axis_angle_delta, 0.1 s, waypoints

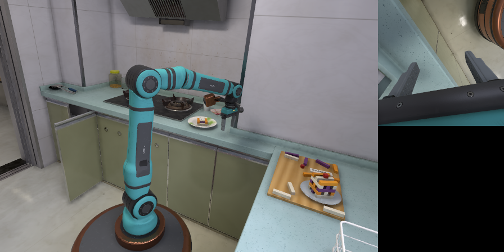R 565 -278 497, 0 1 -100, -93 36 0, 83. Base. Camera -697 -561 1030, 85 36 -39, 41 -91 6

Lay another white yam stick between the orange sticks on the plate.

position: -10.8 -10.4 0.0; rotation: 0.00 0.02 -1.00 22.1
base: 0.0 0.0 0.0
